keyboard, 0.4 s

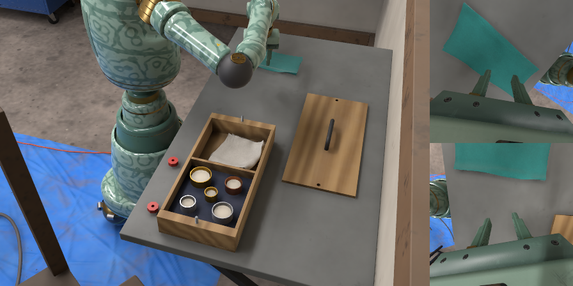R 140 849 1317, 1 98 18, 100 -1 -3, 45. L 159 865 1506, -3 98 -18, -100 -4 -7, 45. Base. Camera 952, -1 68 73, 100 1 0

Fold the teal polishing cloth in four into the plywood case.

R> d15 f8 w81 i2 e13 L> d21 r3 w8 k3 e15 l1
